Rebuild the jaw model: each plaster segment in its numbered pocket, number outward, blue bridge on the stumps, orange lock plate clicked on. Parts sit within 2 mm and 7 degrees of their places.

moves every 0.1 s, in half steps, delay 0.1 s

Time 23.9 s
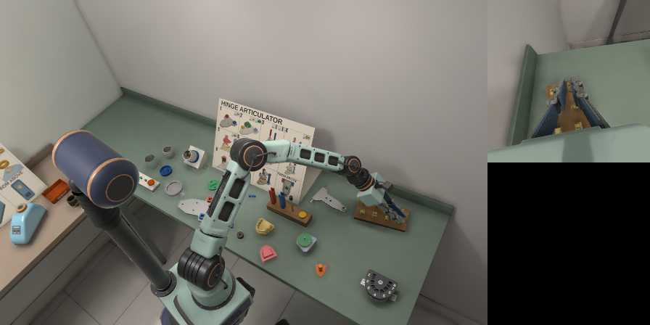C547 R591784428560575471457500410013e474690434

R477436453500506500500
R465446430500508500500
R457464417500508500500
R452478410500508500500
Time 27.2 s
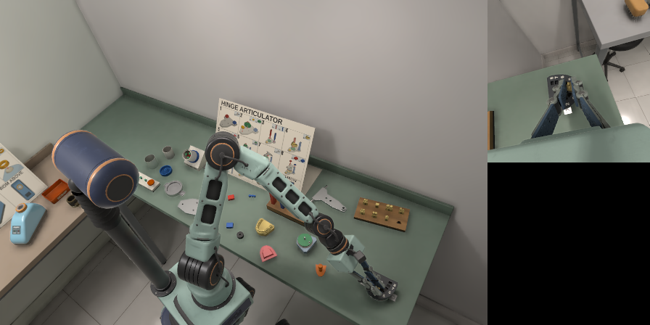C547 R556780365554574461442500419013e460669420

R500502500500500500510
R500500500500500500507
hold
hold
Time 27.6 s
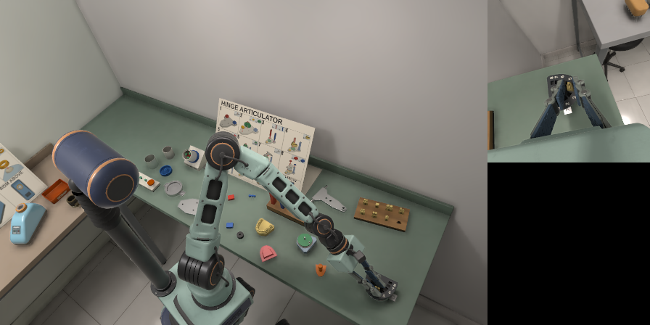C547 R556780366554574461442500419020e460669420

R500498500
hold
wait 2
R500484500
R500466503
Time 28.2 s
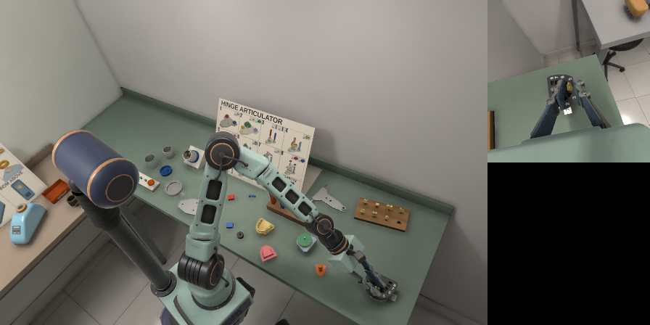C547 R556780365554574461442500419020e460668420

R504458518
R508464540502498501500
R512476571503496502500e479488492
R516488596502494504500e486498502
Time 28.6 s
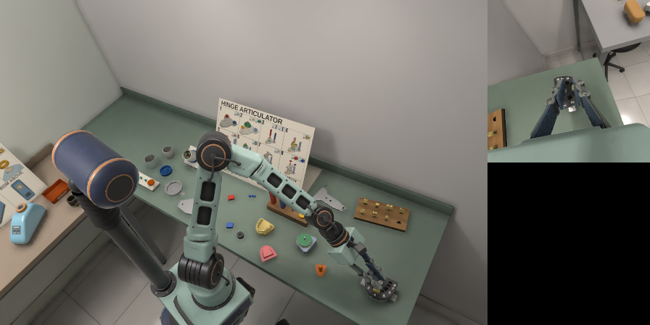C547 R557773370554575462442500418020e455664416

R518500607502494504500e493508512
R517506612502492504500
R515506612504492505500
R512508615504492505500
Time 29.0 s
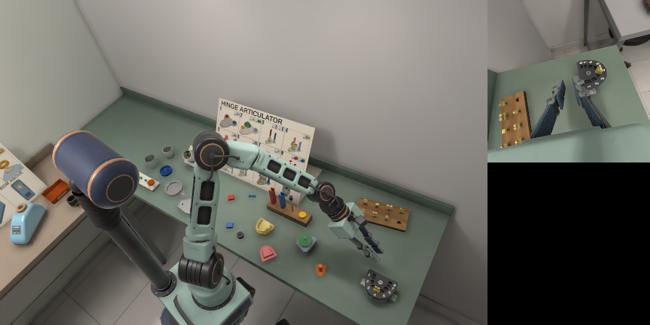C547 R561772392554577466446500416020e453665418

R512508613504492505500
R509508613504492505500
R506510614505492504500
R505514612505492504500
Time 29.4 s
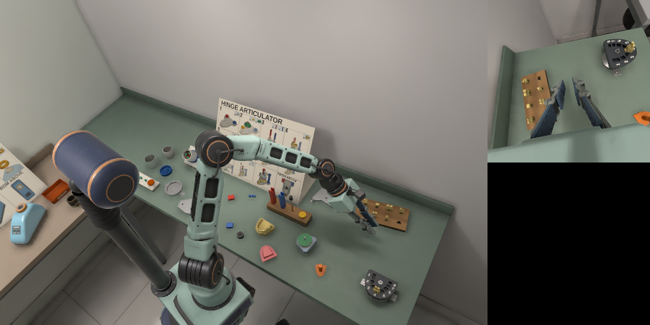C547 R563773417552580470451500413020e454669424

R504522600504492505500
R501530583502494504500
R501532546502496501500
R500528520
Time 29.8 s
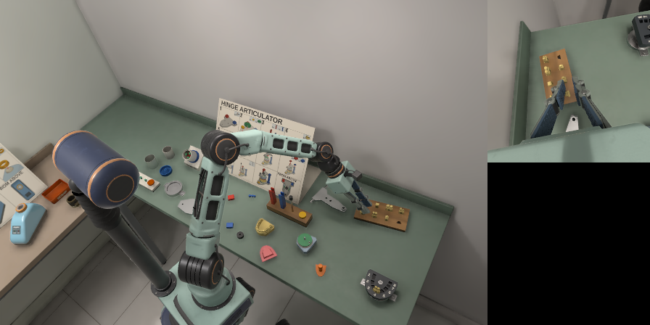C547 R563778439551582474455500411020e457676431

R502514501
R500506500
hold
hold
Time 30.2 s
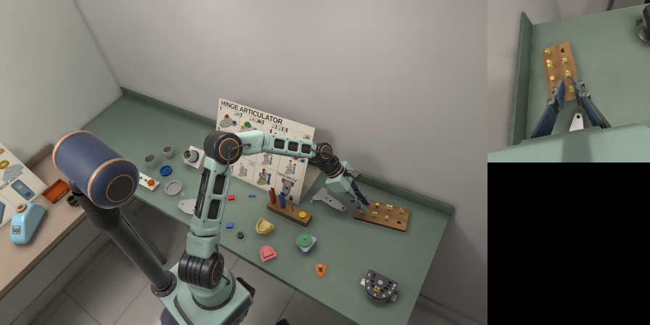C547 R563782441551582475456500410020e457678433

R500508500
R498520499
R498526499
R500524500
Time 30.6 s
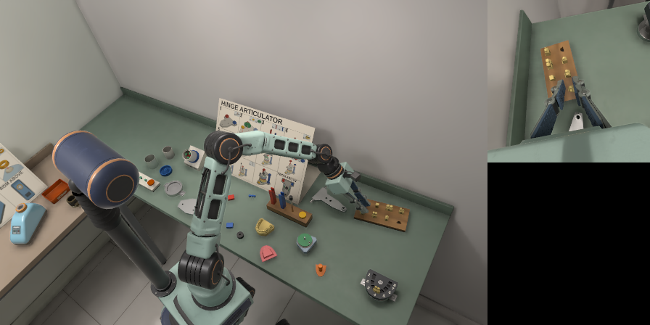C547 R563784441551582475456500410020e458679433

R500518500
R500512500
hold
hold
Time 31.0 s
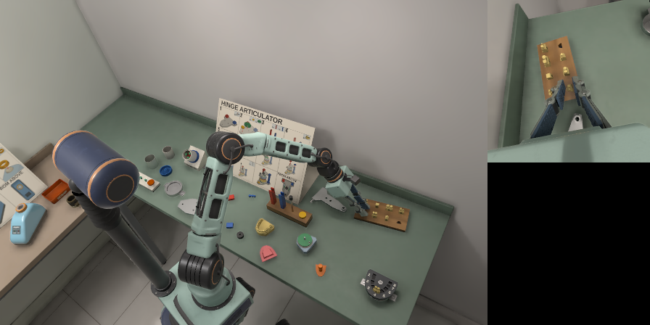C547 R563788441551582475456500410020e459681435

hold
R500500500500500500489
hold
hold
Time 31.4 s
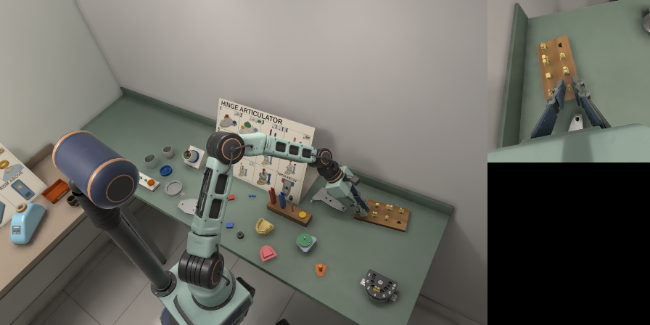C547 R563788441551582475456500410015e459681435

R500500500500500500494
hold
hold
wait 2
R500484500
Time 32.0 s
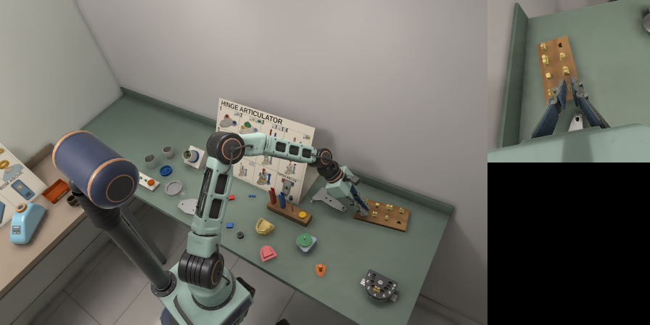C547 R563788441551582475456500410013e459681435

R501464498500498500500
R505440486500494500500
R508430469500490500500
R515434439500482500500
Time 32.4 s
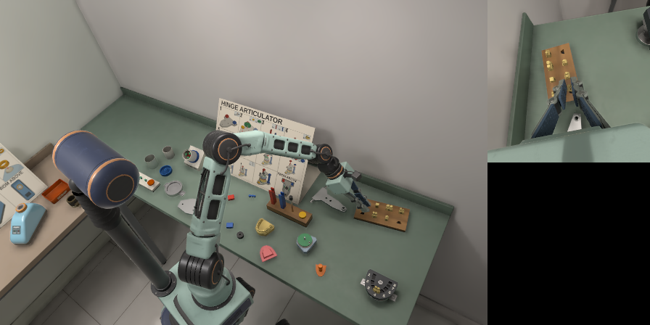C547 R564779439552582477459500409013e457677432

R521448414500478500500
R520468398500476500500
R515480395500474500500
R509486393500474500500
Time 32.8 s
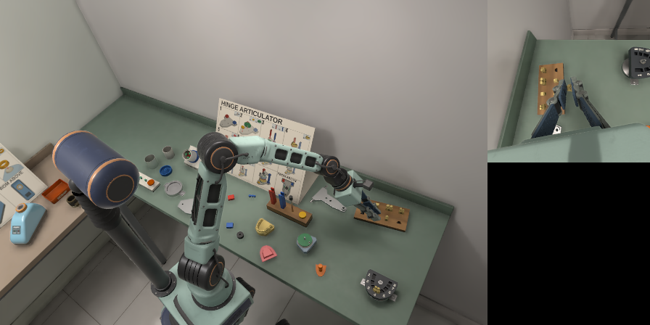C547 R568769420555582487475501403013e458665415

R504488389499476502500
R499488393499476502500
R496490398500476500500
R492490405500478500500e494480414
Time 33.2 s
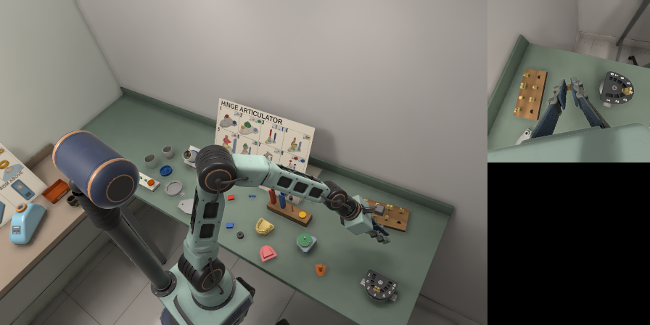C547 R569766397557582497494500400013e459657393

R490494416500482500500e491486431
R486496418499482502500e491490434
R484500417499482502500e492494437
R481506417499480502500e493498442
